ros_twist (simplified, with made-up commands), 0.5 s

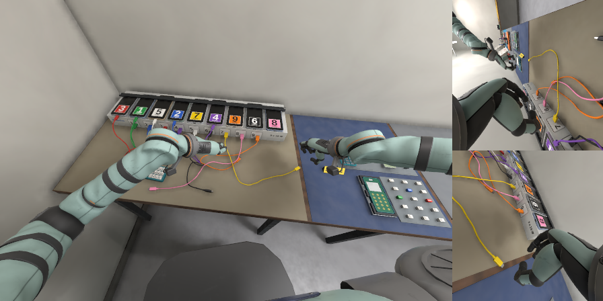R 424 -366 846, 4 -10 -99, 94 34 0, 13, tips 14 21 90, 14 58 91, 5 36 63. L 482 -29 894, 70 -18 -69, 26 97 0, 12, tips 14 -22 90, 14 -57 91, 5 -37 63. Base. Head -9 46. Camera 151 -13 1331, 57 -10 -81, -15 -99 2

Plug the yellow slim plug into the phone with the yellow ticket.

right_twist: {linear: {x: -0.006, y: -0.012, z: -0.075}, angular: {x: 0.01, y: 0.00, z: -0.04}}
right_gripper: {position: 0.014}
right_thumb: {thumb_x: 0.000, thumb_y: 0.000, thumb_z: 0.000}
right_index: {index_x: 0.000, index_y: 0.000, index_z: 0.000}
right_middle: {middle_x: 0.000, middle_y: 0.000, middle_z: 0.000}
left_twist: {linear: {x: 0.000, y: 0.000, z: 0.000}, angular: {x: 0.00, y: 0.00, z: 0.00}}
left_gripper: {position: 0.012}
left_thumb: {thumb_x: 0.000, thumb_y: 0.000, thumb_z: 0.000}
left_index: {index_x: 0.000, index_y: 0.000, index_z: 0.000}
left_middle: {middle_x: 0.000, middle_y: 0.000, middle_z: 0.000}
cmd_vel: {linear: {x: 0.000, y: 0.000}, angular: {z: 0.000}}
head: {pan: 0.00, tilt: 0.00}
